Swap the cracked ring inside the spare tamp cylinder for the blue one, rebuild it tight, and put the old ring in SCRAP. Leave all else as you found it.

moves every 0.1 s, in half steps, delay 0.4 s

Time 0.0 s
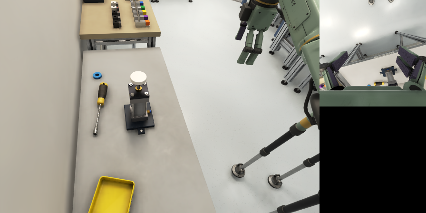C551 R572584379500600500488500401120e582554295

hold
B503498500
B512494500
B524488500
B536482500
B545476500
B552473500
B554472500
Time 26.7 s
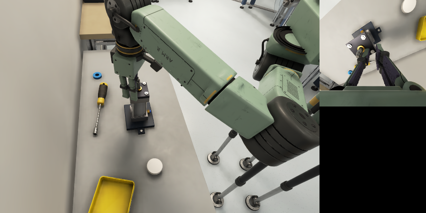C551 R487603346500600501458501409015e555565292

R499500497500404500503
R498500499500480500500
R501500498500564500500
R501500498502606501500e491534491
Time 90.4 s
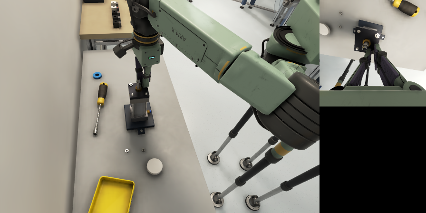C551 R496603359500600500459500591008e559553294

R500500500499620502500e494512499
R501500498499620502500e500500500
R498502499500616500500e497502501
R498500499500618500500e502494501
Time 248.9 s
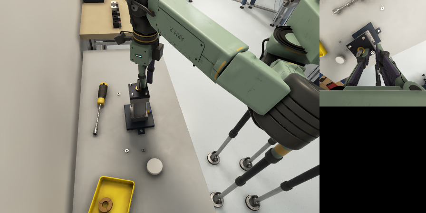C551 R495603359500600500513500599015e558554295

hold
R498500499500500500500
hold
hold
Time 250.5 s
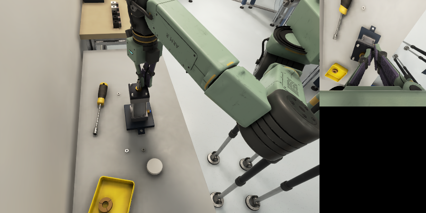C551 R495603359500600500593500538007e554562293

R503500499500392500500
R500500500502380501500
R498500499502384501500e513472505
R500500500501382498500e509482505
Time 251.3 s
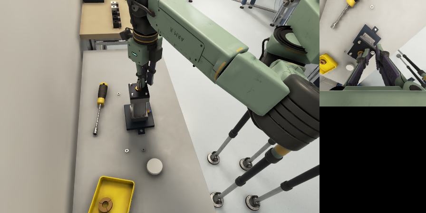C551 R495603359500600500544500590015e558553295

R499500497500430500500
R501500498500480500500
R501500498500544500500
R498500499500594500500e480546491
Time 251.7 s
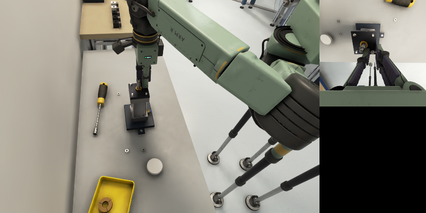C551 R495603359500600500461500592015e558554294

R497500501500614500500
R497500501500618500497e481538497
R497500501502618501500e493512501
R499500502502620501500e501494503
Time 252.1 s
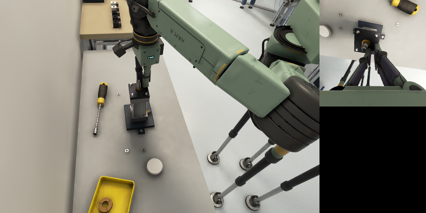C551 R496603359500600500473500596007e558555294

R499500502501618503500e503498499
R499500502499618502500e500500500
R501500503500618500500e497502501
R501500503500602500509e497502501
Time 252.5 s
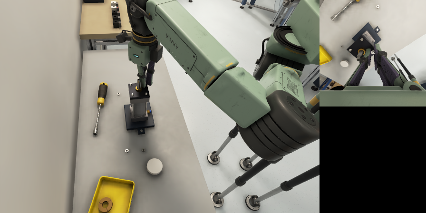C551 R495603359500600500567499574007e554562293

R502500501500520500500
R503500499500434500500e519464503
R503500499500394500500
R500500500500386500500e519460506
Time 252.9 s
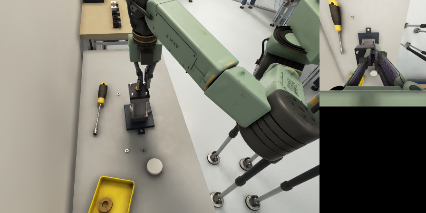C551 R495603359500600500600500499007e554562293

R500500500501384498500e508484502
R500500500503386499500e501504498
R500500500500386500500e501500498
R500500500500388500500e498504499
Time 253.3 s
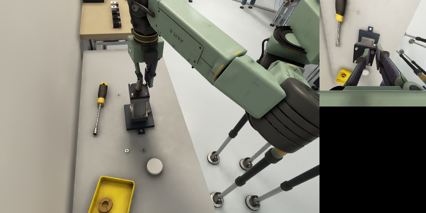C551 R496603359500600500580500560016e558554295

R500502500500386500500e502496501
R501502498500392500491e500502500
R501500498500432500500e497510496
R501500498500480500500
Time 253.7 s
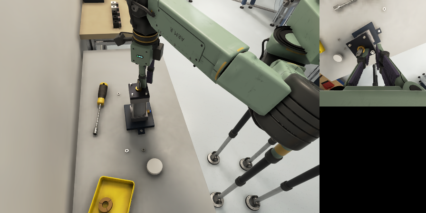C551 R496603359500600500508500600016e558554294

R499500497500540500500
R500500500500586500500
R498500499500604500500
R500500500500608500497e488524498
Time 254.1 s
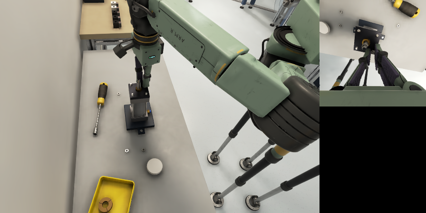C551 R496603359500600500457500590010e558555294

R500500500500606500500e496508500
R499500502500608500500e496510500
R499500502500608500500e497502501
R499500502500606500500e500498500
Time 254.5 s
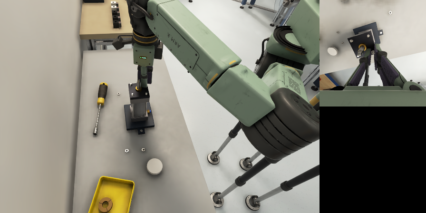C551 R496603359500600500527500596007e555562293

R500500500500606500500e502496501
R500500500500598500500
R500500500500562500500
R500500500500522500500
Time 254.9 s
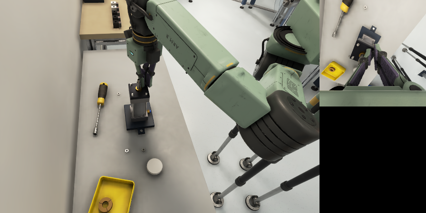C551 R495603359500600500589500546006e554562293

R500500500500504500500
hold
hold
R500500500500500500509
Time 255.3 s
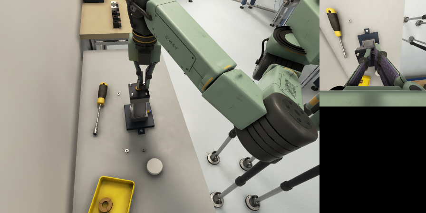C551 R495603359500600500600500500006e553564293

hold
hold
R500500500
R500496500
R502478501
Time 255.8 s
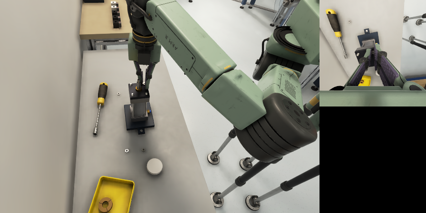C551 R495603359500600500600500500007e553564293

R502458501
R500444500
R498442499500502500500
R497456489500514500500e503478506
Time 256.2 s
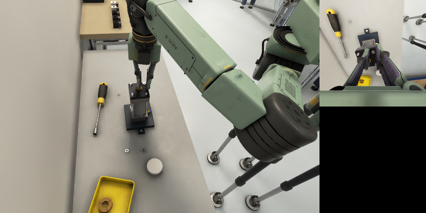C551 R495603359500600500600500500016e553564293

R494472477500528500500e513480500
R485486451500538500500e523486492
R478494427500544500500e525502484
R474502406500546500500e534502480
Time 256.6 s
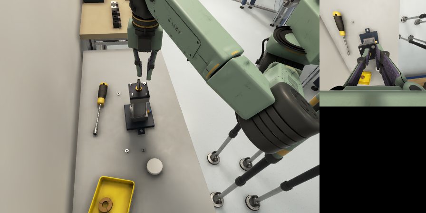C551 R495591359500600500600500498016e553558295

R471514398500546500500e531506480
R470534400499548502500e531506480
R473554411499548502500e525522479
R479574425497546501500e517540477
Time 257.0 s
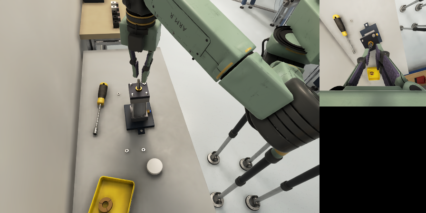C551 R492588346500600501595500469016e559557292

R484594441499546502500e518534480
R488604464499546502500e514534483
R494610477499544502500
R496604491500532500500
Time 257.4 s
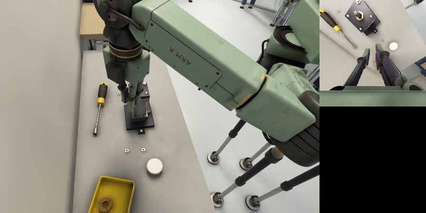C551 R486597326500600501578500437016e564562288

R499594497500518500500
R502572501499508502500
R500544500499502502500
R500522500
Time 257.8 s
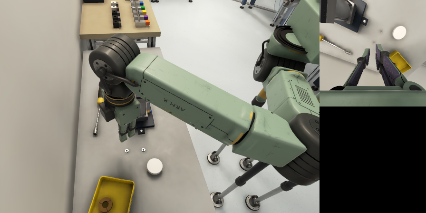C551 R484619318500600501554500416016e566572284

hold
hold
R500500500
R500502500
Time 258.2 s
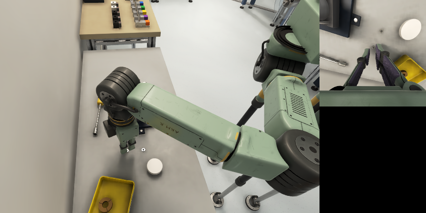C551 R484633318500600500549500413016e567578283

R500514500
R500526500
R500530500
R500524500
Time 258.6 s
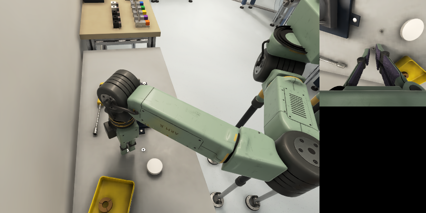C551 R484634318500600500549500413016e567578283

R502514501
hold
R500502500
R500502500500498500491
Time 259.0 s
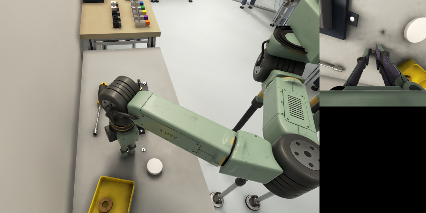C551 R484639318500600500549500413016e567581282

hold
R500500500500500500500
hold
hold
